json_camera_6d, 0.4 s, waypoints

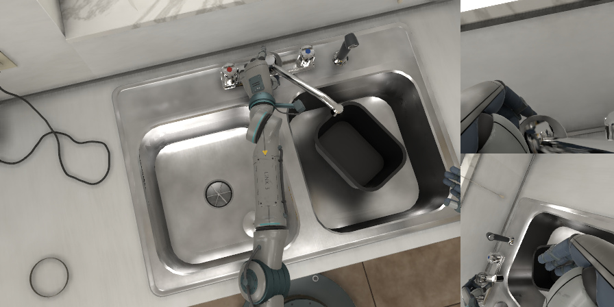R 446 67 885, -90 -35 27, 42 -49 76, 93, tips 15 -10 122, 21 103 119, 4 105 123, -13 105 119, -28 101 98. L 103 -233 1148, 31 -43 85, 45 85 27, 40, tips 14 -7 122, 15 -89 122, 6 -34 78, -8 -29 70, -18 -30 64. Camera 1133, 0 -21 -98
{"right": {"position": [0.446, 0.067, 0.885], "rotation": [0.140, -0.796, -0.589, 0.419, -0.491, 0.763], "gripper": 0.093, "thumb": [0.015, -0.010, 0.122], "index": [0.021, 0.103, 0.119], "middle": [0.004, 0.105, 0.123], "ring": [-0.013, 0.105, 0.119], "little": [-0.028, 0.101, 0.098]}, "left": {"position": [0.103, -0.233, 1.148], "rotation": [0.840, -0.298, -0.454, 0.448, 0.853, 0.269], "gripper": 0.040, "thumb": [0.014, -0.007, 0.122], "index": [0.015, -0.089, 0.122], "middle": [0.006, -0.034, 0.078], "ring": [-0.008, -0.029, 0.070], "little": [-0.018, -0.030, 0.064]}}

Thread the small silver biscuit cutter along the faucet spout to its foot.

{"right": {"position": [0.446, 0.066, 0.885], "rotation": [0.139, -0.796, -0.589, 0.420, -0.491, 0.763], "gripper": 0.093, "thumb": [0.015, -0.010, 0.122], "index": [0.021, 0.103, 0.119], "middle": [0.004, 0.105, 0.123], "ring": [-0.013, 0.105, 0.119], "little": [-0.028, 0.101, 0.098]}, "left": {"position": [0.096, -0.230, 1.134], "rotation": [0.840, -0.296, -0.455, 0.447, 0.853, 0.271], "gripper": 0.040, "thumb": [0.014, -0.006, 0.122], "index": [0.015, -0.088, 0.122], "middle": [0.006, -0.036, 0.086], "ring": [-0.009, -0.031, 0.077], "little": [-0.018, -0.032, 0.069]}}
